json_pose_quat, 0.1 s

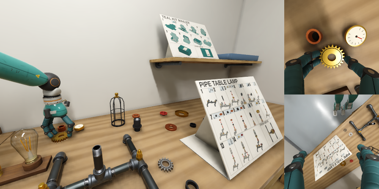R 461 -212 481, 0 0 -100, 0 100 0, 126, tips 0 -75 146, 12 74 147, -12 74 147. L 517 483 20, 1 0 -100, 18 -98 0, 61, tips 0 41 146, 12 -37 147, -12 -37 146. Base. Head 14 15. Camera 199 23 312, 94 24 -25, 25 -97 0
{"right": {"position": [0.461, -0.212, 0.481], "rotation": [0.002, 0.001, 1.000, 0.000], "gripper": 0.126, "thumb": [0.000, -0.075, 0.146], "index": [0.012, 0.074, 0.147], "middle": [-0.012, 0.074, 0.147]}, "left": {"position": [0.517, 0.483, 0.020], "rotation": [0.000, -0.996, -0.092, -0.003], "gripper": 0.061, "thumb": [0.000, 0.041, 0.146], "index": [0.012, -0.037, 0.147], "middle": [-0.012, -0.037, 0.146]}, "base": [0.000, 0.000, 0.000], "head": [0.250, 0.254]}

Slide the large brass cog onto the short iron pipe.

{"right": {"position": [0.461, -0.212, 0.480]}, "left": {"gripper": 0.056, "thumb": [0.000, 0.037, 0.145], "index": [0.012, -0.034, 0.146], "middle": [-0.012, -0.034, 0.146]}}
